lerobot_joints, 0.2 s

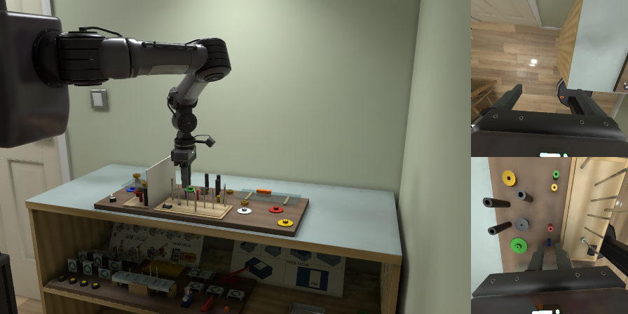R joints 91 42 -116 89 -65 1 37, 504 -241 71, 0 0 -100, -99 -17 0, 23. L joints 142 57 -147 92 -79 25 115, 481 421 290, 0 0 -100, 0 -100 0, 110. Torso joints 833. Base. Camera -648 -799 497, 92 31 -25, 32 -95 0
{"right_j1.pos": 90.6, "right_j2.pos": 42.2, "right_j3.pos": -115.6, "right_j4.pos": 88.6, "right_j5.pos": -64.7, "right_j6.pos": 1.1, "right_j7.pos": 36.6, "right_grip.pos": 21, "left_j1.pos": 142.0, "left_j2.pos": 56.6, "left_j3.pos": -147.2, "left_j4.pos": 92.4, "left_j5.pos": -78.5, "left_j6.pos": 25.2, "left_j7.pos": 114.7, "left_grip.pos": 100, "t1.pos": 833.5, "forward.pos": 0.0, "left.pos": 0.0, "turn_left.pos": 0.0}

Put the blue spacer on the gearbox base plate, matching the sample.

{"right_j1.pos": 89.1, "right_j2.pos": 41.5, "right_j3.pos": -115.9, "right_j4.pos": 87.3, "right_j5.pos": -63.3, "right_j6.pos": 0.5, "right_j7.pos": 36.1, "right_grip.pos": 21, "left_j1.pos": 142.0, "left_j2.pos": 56.6, "left_j3.pos": -147.2, "left_j4.pos": 92.4, "left_j5.pos": -78.5, "left_j6.pos": 25.2, "left_j7.pos": 114.7, "left_grip.pos": 100, "t1.pos": 833.5, "forward.pos": 0.1, "left.pos": -0.1, "turn_left.pos": 0.0}
